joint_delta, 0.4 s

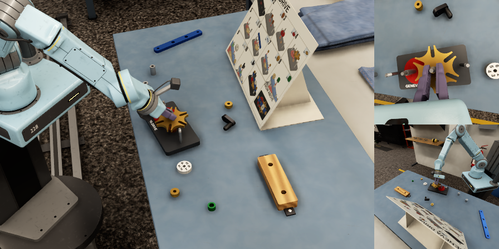R joints 26 44 38 110 34 18 80, 602 114 80, 31 56 -77, 86 -51 -3, 11. Torso joints 535. Camera 1344 -786 1064, -46 60 -66, 83 56 -7

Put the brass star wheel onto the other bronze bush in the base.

R504512504501504489494489
